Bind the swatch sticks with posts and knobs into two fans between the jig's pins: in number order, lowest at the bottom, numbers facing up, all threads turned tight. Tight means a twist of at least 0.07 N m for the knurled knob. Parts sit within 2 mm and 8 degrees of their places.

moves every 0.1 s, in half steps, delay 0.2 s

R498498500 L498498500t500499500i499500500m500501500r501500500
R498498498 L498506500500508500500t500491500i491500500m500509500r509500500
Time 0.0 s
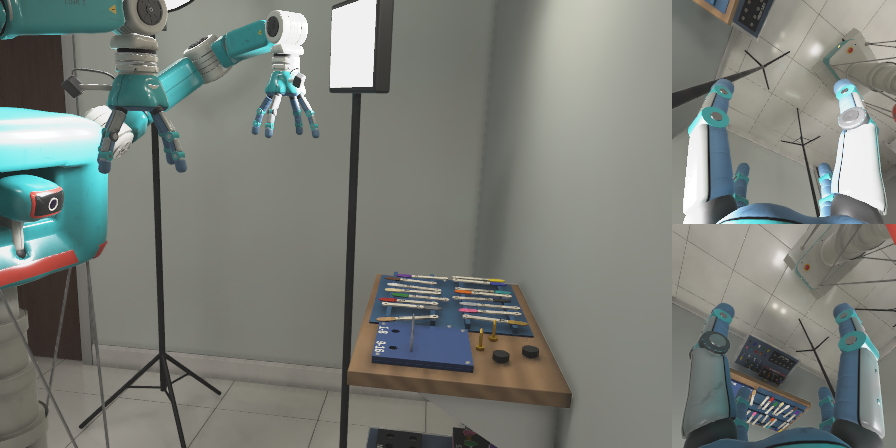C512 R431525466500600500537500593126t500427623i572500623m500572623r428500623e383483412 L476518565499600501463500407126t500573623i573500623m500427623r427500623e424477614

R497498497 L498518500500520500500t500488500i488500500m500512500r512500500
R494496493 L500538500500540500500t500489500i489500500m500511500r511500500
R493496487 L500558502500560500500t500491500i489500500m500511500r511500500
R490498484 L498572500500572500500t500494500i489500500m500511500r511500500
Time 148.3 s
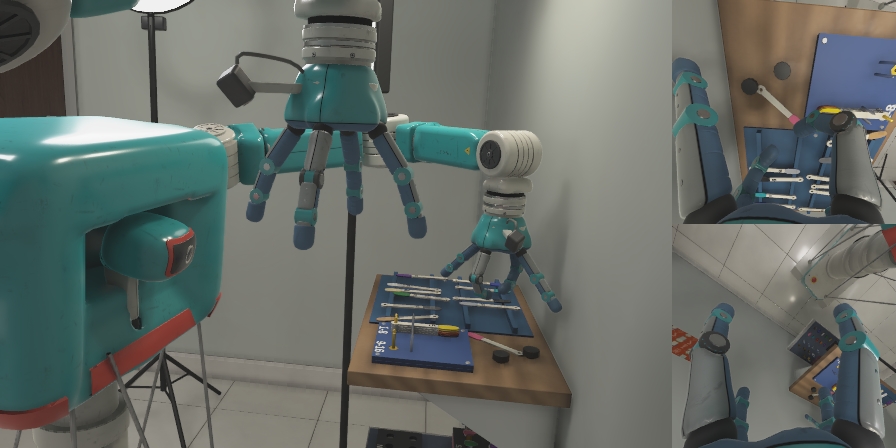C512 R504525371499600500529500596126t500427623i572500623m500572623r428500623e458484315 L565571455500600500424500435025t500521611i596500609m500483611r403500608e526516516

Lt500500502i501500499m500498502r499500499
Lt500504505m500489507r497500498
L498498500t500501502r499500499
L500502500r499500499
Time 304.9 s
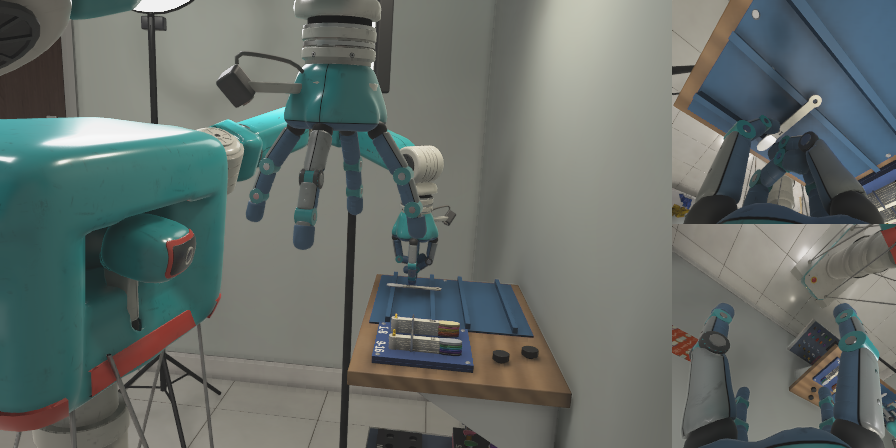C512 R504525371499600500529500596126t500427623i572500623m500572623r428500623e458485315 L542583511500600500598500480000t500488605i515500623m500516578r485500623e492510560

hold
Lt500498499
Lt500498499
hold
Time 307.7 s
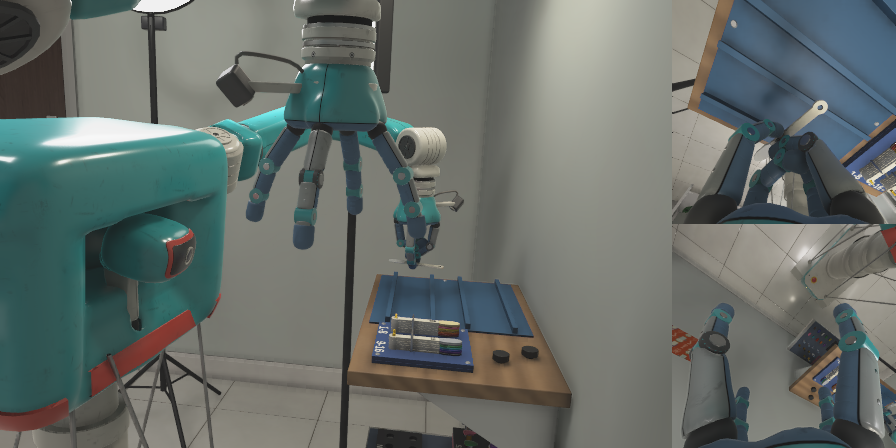C512 R504525371499600500529500596126t500427623i572500623m500572623r428500623e458485315 L541572504500600500586500450000t500488607i510500622m500516578r490500622e496510558

L496498427500594500500e547508461
L494498428500594500500e546514459
L494498428500594500500
L494498428500594500500
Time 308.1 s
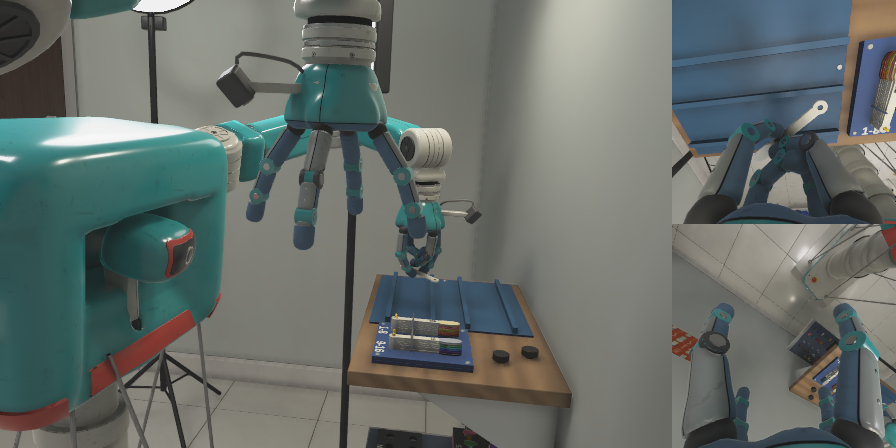C512 R504525371499600500529500596126t500427623i572500623m500572623r428500623e458485315 L541572488500600500533500406000t500488607i510500622m500516578r490500622e506512549

L496496425500596500500
L496496427500596500500
L494498428500594500500
L494498428500594500500e536508439
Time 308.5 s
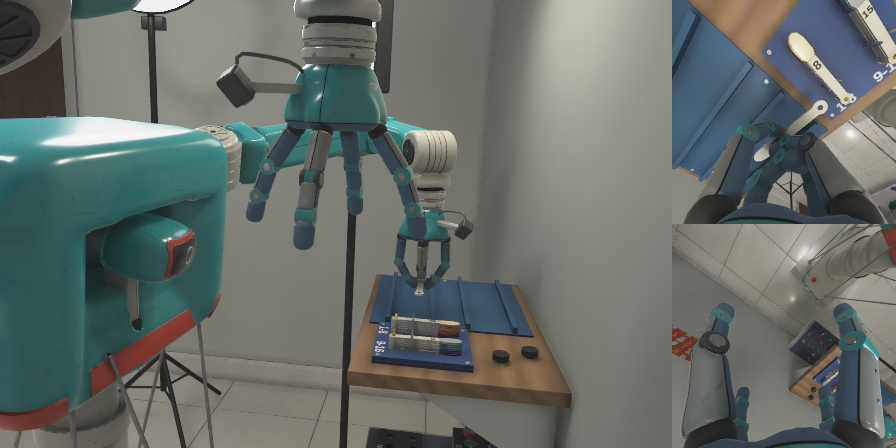C512 R504525371499600500529500596126t500427623i572500623m500572623r428500623e458485315 L540572472500600500463500407000t500489607i510500622m500516578r490500622e516516538

L496496425500596500500e533504437
L496496427500594500500
L495498429500594500500
L494498434500588500500
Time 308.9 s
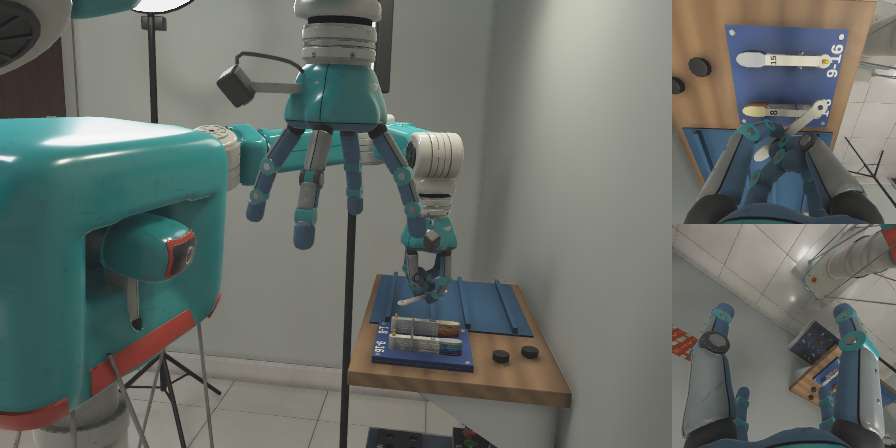C512 R504524371500600500529500596126t500427623i572500623m500572623r428500623e458484315 L539572456500600500412500453000t500488607i510500622m500516578r490500622e523517524

L495496448500570498500
L496496464500546498500
L499498484500522500500
L499498496500508500500
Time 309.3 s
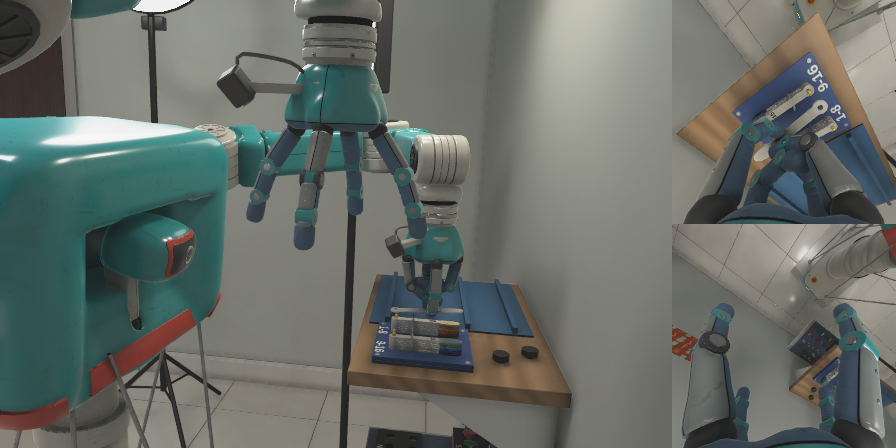C512 R504525371499600500529500596126t500427623i572500623m500572623r428500623e458485315 L538572443500600500400500509000t500488607i510500622m500516578r490500622e527519514

hold
hold
hold
L496504499
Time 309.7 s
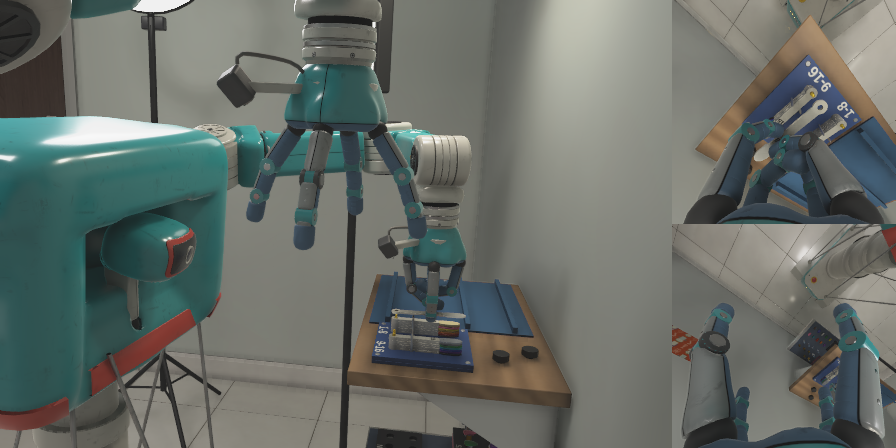C512 R504525371499600500529500596126t500427623i572500623m500572623r428500623e458485315 L539572442500600500401500516000t500489607i510500622m500516578r490500622e527519513

L496510499
L496518499
L496524499
L498524498
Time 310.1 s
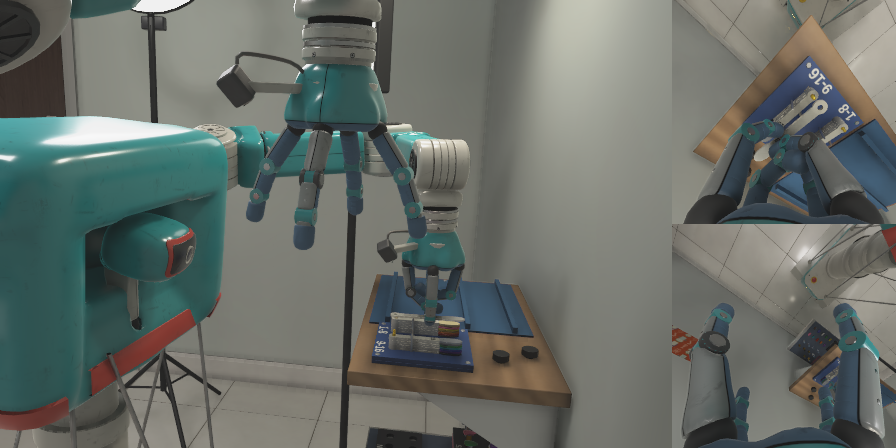C512 R504525371499600500529500596126t500427623i572500623m500572623r428500623e458485315 L538575441500600500401500516000t500488607i510500622m500516578r490500622e527521513

L498520500
L498514500
L498508500
hold
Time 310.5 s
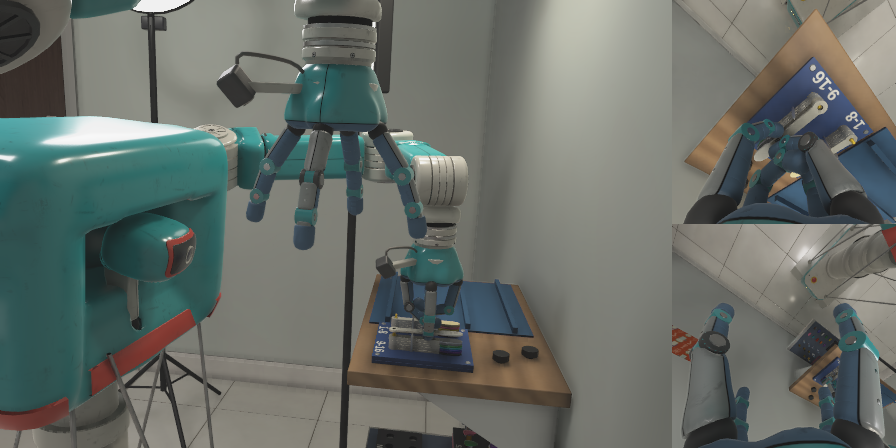C512 R504525371499600500529500596126t500427623i572500623m500572623r428500623e458485315 L538580441500600500401500516000t500488607i510500622m500516578r490500622e527523513

L498500500
L498498500
hold
hold
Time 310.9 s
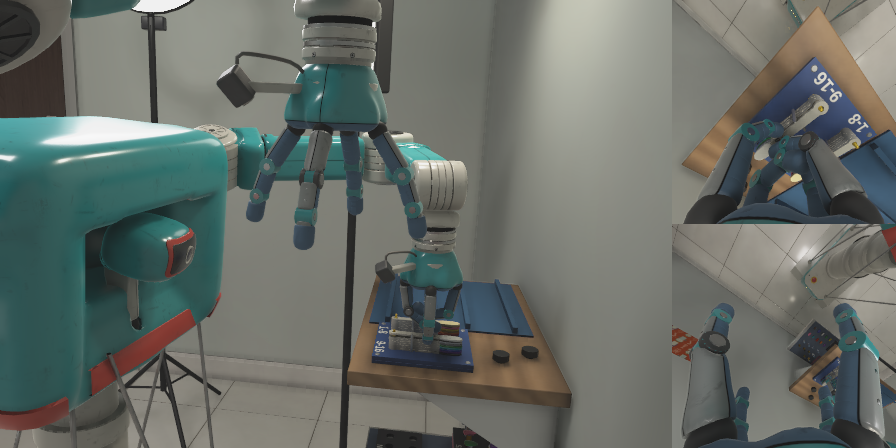C512 R504525371499600500529500596126t500427623i572500623m500572623r428500623e458485315 L538581441500600500401500516000t500488607i510500622m500516578r490500622e527524513

hold
Lt500497496i509500500r491500500
hold
Li509500499r491500499
Li510500500r490500500
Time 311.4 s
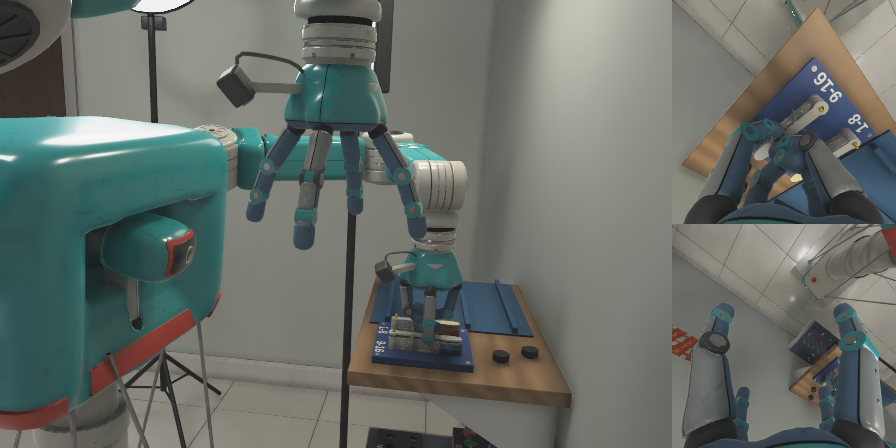C512 R504525371499600500529500596126t500427623i572500623m500572623r428500623e458485315 L538581441500600500401500516000t500488605i514500622m500516578r485500622e527524513

Li506500501r494500501
Li503500502r497500502
hold
Lt500498499r501500501
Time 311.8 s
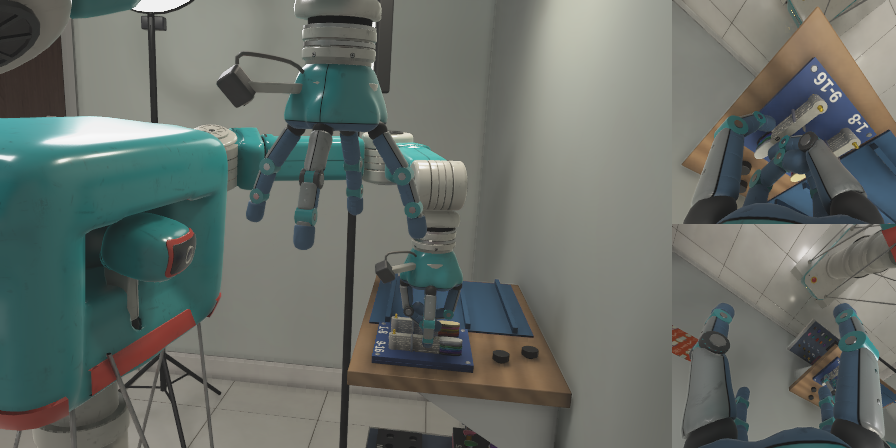C512 R504525371499600500529500596126t500427623i572500623m500572623r428500623e458485315 L538580441500600500401500516000t500488605i522500623m500516578r477500623e527524513

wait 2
L498484500t500498499
L502470500t500498499
L517458502499500496500t500498499
L536456504498500492500
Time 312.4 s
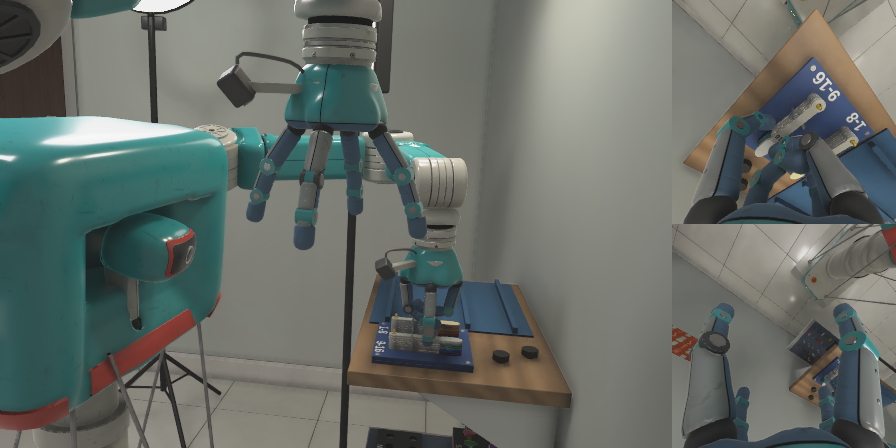C512 R504525371499600500529500596126t500427623i572500623m500572623r428500623e458485315 L538578441500600500401500516000t500488607i522500623m500516578r478500623e527522513

L570470509499500484500
L599484513497500478500t500497497
L616494516497500476500
L616500516497500476500t500497497
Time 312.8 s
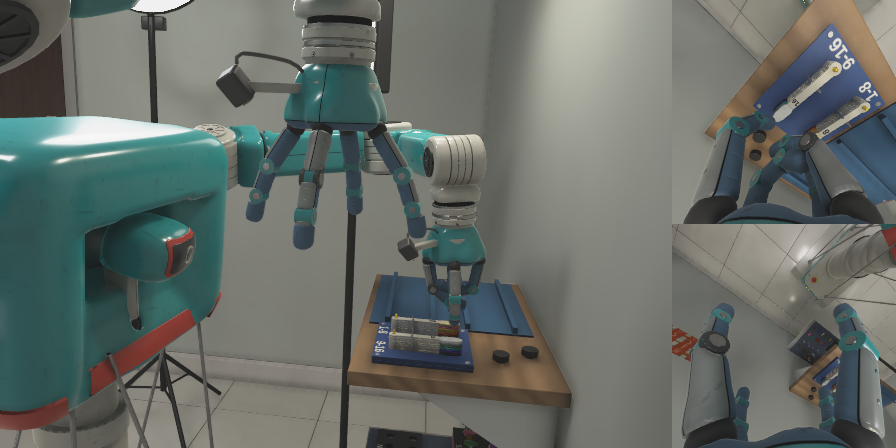C512 R504525371499600500529500596126t500427623i572500623m500572623r428500623e458485315 L553572443511599498402511516000t500489607i522500623m500516578r478500623e527519513

L597510514497500478500
L572522509496500482500
L540528506498500490500t500498498
L513526503t500498499
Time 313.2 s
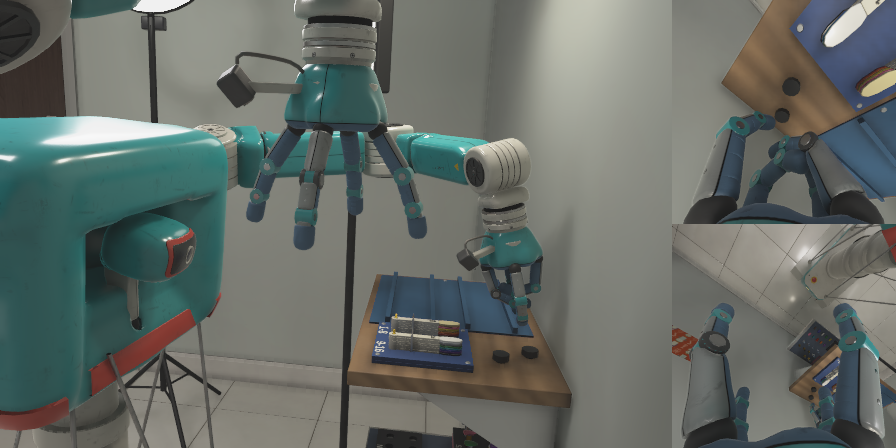C512 R504525371499600500529500596126t500427623i572500623m500572623r428500623e458485315 L575574445525597496405526515000t500488606i522500623m500516578r478500623e527522511

L500514500500500498500
hold
hold
hold
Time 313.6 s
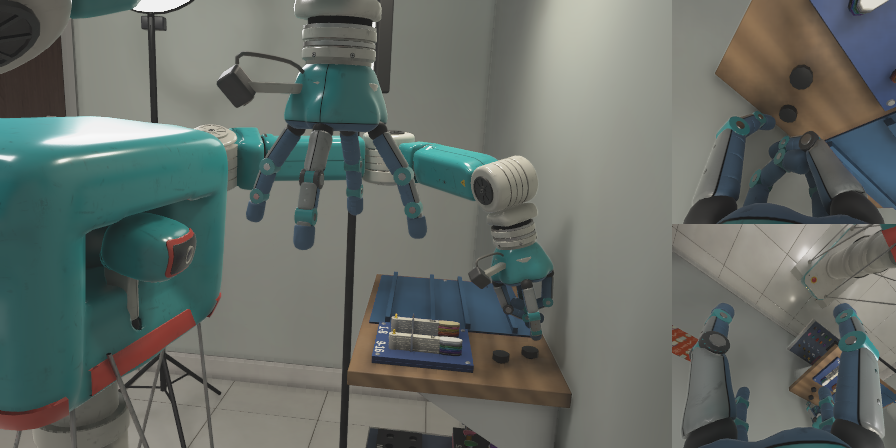C512 R504525371499600500529500596126t500427623i572500623m500572623r428500623e458485315 L577578445527596496405528515000t500489608i522500623m500516578r478500623e528524511

Lt500497497
hold
Lt500497497
hold
L498498500t500498498
L498502500
L498510498500500502500t500498497
L497518497501500504500
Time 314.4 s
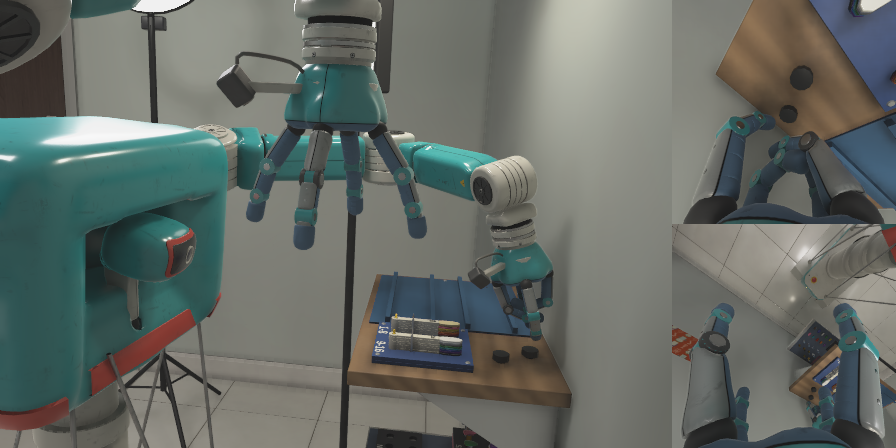C512 R504525371499600500529500596126t500427623i572500623m500572623r428500623e458485315 L577579445527596496405528515000t500488607i522500623m500516578r478500623e528524511

L497524497501500506500t500497497
L496524499t500497496
L498520500t500498497
L498514500
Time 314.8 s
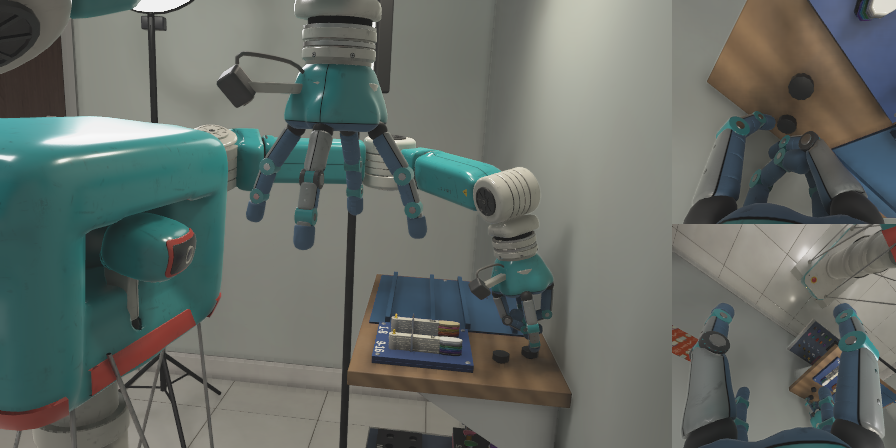C512 R504525371499600500529500596126t500427623i572500623m500572623r428500623e458485315 L576584445524597496404524515000t500488606i522500623m500516578r478500623e528526510

L498508498t500498497
L498502498
Lt500497497
Lt500497496
